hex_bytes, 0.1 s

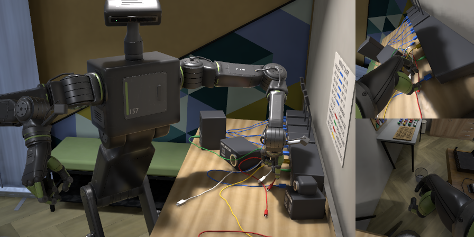R -269 506 839, 54 84 1, -33 22 -92, 8, tips 18 31 106, 18 64 108, 6 44 74, -10 40 66, -21 39 60. L 369 729 1375, 10 99 3, -11 4 -99, 28, tips 15 -25 124, 24 -68 126, 6 -68 125, -10 -40 66, -22 -39 59. Base. Camera 794, 0 35 94, 100 0 0

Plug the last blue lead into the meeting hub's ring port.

800800800800800800EB480080080080080080080080080080080080080080080080D7EA7F7800800800B5F800800800800800800800800800800800800800800800800800800
